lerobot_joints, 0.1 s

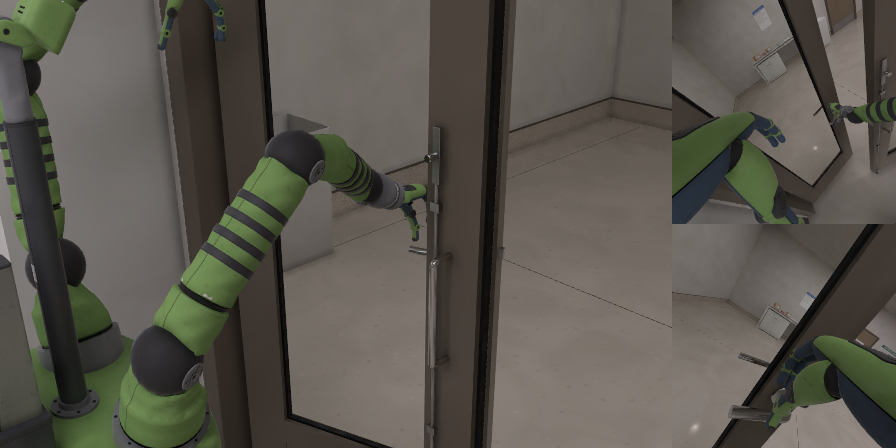R joints -17 41 -1 90 -113 26 107, 826 -83 1098, 41 0 -91, 91 0 41, 42, tips 15 14 147, 23 71 144, 6 70 143. L joints -27 0 21 64 -40 99 29, 405 178 1574, 0 0 -100, -100 0 0, 118, tips 15 27 141, 23 -110 144, 6 -110 144. Torso joints 515. Camera -440 -1309 1891, 58 71 -40, 76 -64 -3
{"right_j1.pos": -17.4, "right_j2.pos": 41.1, "right_j3.pos": -1.5, "right_j4.pos": 89.7, "right_j5.pos": -113.2, "right_j6.pos": 25.9, "right_j7.pos": 106.8, "right_grip.pos": 35, "right_thumb_x.pos": 15.0, "right_thumb_y.pos": 13.9, "right_thumb_z.pos": 146.8, "right_index_x.pos": 22.7, "right_index_y.pos": 71.5, "right_index_z.pos": 143.9, "right_middle_x.pos": 6.0, "right_middle_y.pos": 69.8, "right_middle_z.pos": 143.4, "left_j1.pos": -27.3, "left_j2.pos": -0.1, "left_j3.pos": 21.1, "left_j4.pos": 63.6, "left_j5.pos": -39.8, "left_j6.pos": 99.2, "left_j7.pos": 28.8, "left_grip.pos": 100, "left_thumb_x.pos": 15.1, "left_thumb_y.pos": 27.5, "left_thumb_z.pos": 140.9, "left_index_x.pos": 23.1, "left_index_y.pos": -110.2, "left_index_z.pos": 143.8, "left_middle_x.pos": 6.1, "left_middle_y.pos": -110.3, "left_middle_z.pos": 143.7, "t1.pos": 514.7}

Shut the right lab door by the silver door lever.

{"right_j1.pos": -15.9, "right_j2.pos": 45.7, "right_j3.pos": -0.7, "right_j4.pos": 86.2, "right_j5.pos": -117.0, "right_j6.pos": 25.8, "right_j7.pos": 109.8, "right_grip.pos": 37, "right_thumb_x.pos": 15.0, "right_thumb_y.pos": 11.3, "right_thumb_z.pos": 146.7, "right_index_x.pos": 22.8, "right_index_y.pos": 71.4, "right_index_z.pos": 144.0, "right_middle_x.pos": 5.8, "right_middle_y.pos": 70.3, "right_middle_z.pos": 143.6, "left_j1.pos": -27.3, "left_j2.pos": -0.2, "left_j3.pos": 21.1, "left_j4.pos": 63.7, "left_j5.pos": -39.7, "left_j6.pos": 99.2, "left_j7.pos": 28.8, "left_grip.pos": 100, "left_thumb_x.pos": 15.1, "left_thumb_y.pos": 27.5, "left_thumb_z.pos": 140.9, "left_index_x.pos": 23.1, "left_index_y.pos": -110.2, "left_index_z.pos": 143.8, "left_middle_x.pos": 6.1, "left_middle_y.pos": -110.3, "left_middle_z.pos": 143.7, "t1.pos": 514.8}
